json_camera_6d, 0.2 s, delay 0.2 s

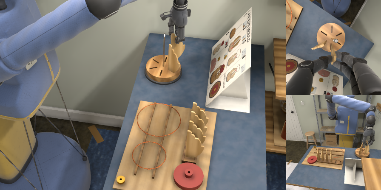R 152 -256 1877, -2 64 77, -26 -75 61, 0, tips 0 -12 176, 15 10 177, -15 10 177. Base. Camera 1353, -1 -70 -71
{"arm": {"position": [0.152, -0.256, 1.877], "rotation": [-0.966, 0.187, -0.176, -0.257, -0.746, 0.614], "gripper": 0.000, "thumb": [0.000, -0.012, 0.176], "index": [0.015, 0.010, 0.177], "middle": [-0.015, 0.010, 0.177]}, "base": [0.000, 0.000, 0.000]}

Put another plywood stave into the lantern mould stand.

{"arm": {"position": [0.150, -0.252, 1.877], "rotation": [-0.962, 0.203, -0.184, -0.274, -0.737, 0.618], "gripper": 0.000, "thumb": [0.000, 0.012, 0.162], "index": [0.015, -0.008, 0.169], "middle": [-0.015, -0.009, 0.169]}, "base": [0.000, 0.000, 0.000]}
